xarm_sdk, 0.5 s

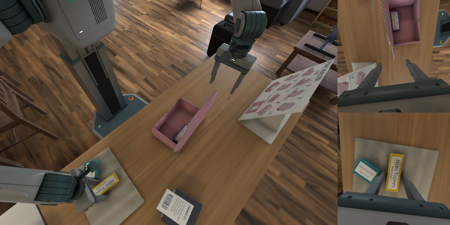R 531 -453 28, 2 10 -99, 98 -21 -1, 65. L 698 169 233, 0 0 -100, -100 0 0, 87. Base. Camera 785 -344 740, -31 43 -85, 79 61 2
right.set_servo_cartesian([530.6, -452.7, 28.1, -179.7, -6.0, 77.7])
right.set_gripper_position(430)
left.set_servo_cartesian([698.1, 168.6, 232.6, -179.9, 0.1, -90.0])
left.set_gripper_position(580)
base.move(0.0, 0.0, 0.0)

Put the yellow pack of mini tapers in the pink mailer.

right.set_servo_cartesian([531.3, -452.7, 27.0, -179.9, -6.0, 77.7])
right.set_gripper_position(164)
left.set_servo_cartesian([698.1, 168.8, 232.5, -180.0, 0.1, -90.0])
base.move(-0.2, 0.0, 0.0)
